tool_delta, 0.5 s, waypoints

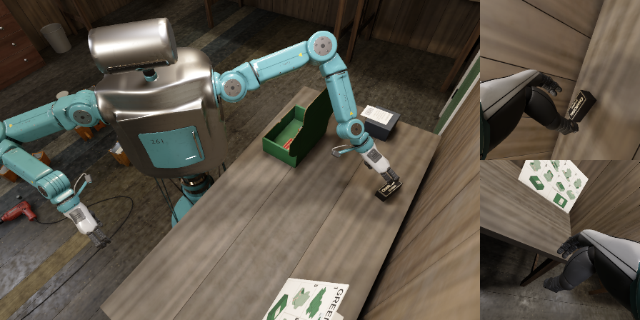R -538 873 403, 9 100 2, 56 -4 -83, 62, tips 15 8 124, 21 86 125, 4 85 125. L 432 892 600, 42 90 13, -53 13 84, 75, tips 15 -2 125, 21 -92 125, 4 -92 125. Base. Camera 1804, -7 79 61, 100 9 0

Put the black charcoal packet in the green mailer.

R500500500500500500501t500500500i500500500m500500500 L504485558499500499493t500494500i500505500m500503500
